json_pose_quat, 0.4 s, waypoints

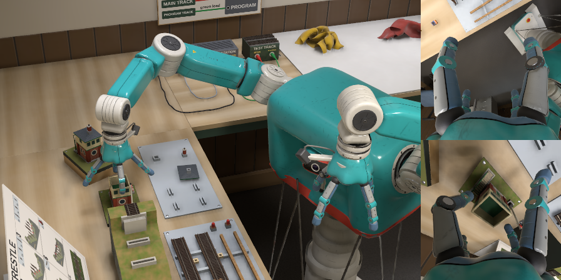R 570 -286 893, 0 -1 -100, 35 94 0, 80, tips 0 -46 123, 87 0 116, 0 48 123, -86 0 116. L 412 325 1133, 0 0 -100, 0 -100 0, 126, tips 0 73 123, 73 0 123, 0 -73 123, -73 0 123. Base. Camera 1197 927 1919, -51 -66 -56, -80 60 1
{"right": {"position": [0.570, -0.286, 0.893], "rotation": [0.002, 0.178, 0.984, -0.003], "gripper": 0.080, "thumb": [0.000, -0.046, 0.123], "index": [0.087, 0.000, 0.116], "middle": [0.000, 0.048, 0.123], "ring": [-0.086, 0.000, 0.116]}, "left": {"position": [0.412, 0.325, 1.133], "rotation": [0.002, 1.000, 0.001, -0.001], "gripper": 0.126, "thumb": [0.000, 0.073, 0.123], "index": [0.073, 0.000, 0.123], "middle": [0.000, -0.073, 0.123], "ring": [-0.073, 0.000, 0.123]}, "base": [0.000, 0.000, 0.000]}

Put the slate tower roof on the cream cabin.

{"right": {"position": [0.537, -0.286, 0.946], "rotation": [-0.004, 0.178, 0.984, -0.004], "gripper": 0.087, "thumb": [0.000, -0.050, 0.123], "index": [0.094, 0.000, 0.110], "middle": [0.000, 0.050, 0.123], "ring": [-0.096, 0.000, 0.109]}, "left": {"position": [0.412, 0.325, 1.132], "rotation": [0.000, 1.000, 0.000, -0.001]}, "base": [-0.001, 0.000, -0.001]}
